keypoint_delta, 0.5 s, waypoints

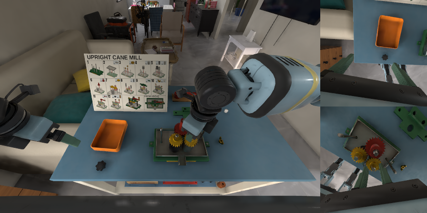R 113 363 195, 0 100 1, 66 0 75, 31. L -311 324 158, 2 99 16, 98 1 -18, 110. Base. Head 0 48. Camera 509, 0 74 67, 100 0 0

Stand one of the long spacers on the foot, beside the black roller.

R530451552483500511503500502 L500500500 B500500500
